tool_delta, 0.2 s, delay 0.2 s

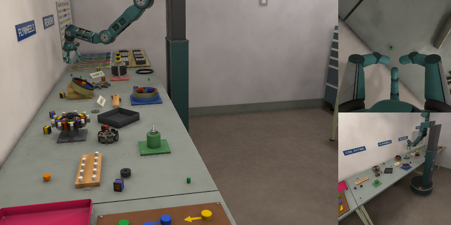R -701 445 2286, 0 100 0, 57 0 -82, 24, tips 0 -20 137, 18 10 136, -18 10 137. Base. Camera 1321, -1 34 94, 100 2 0

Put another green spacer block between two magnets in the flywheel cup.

R500500536500500500501t500500500i500500500m500500500 B500500500
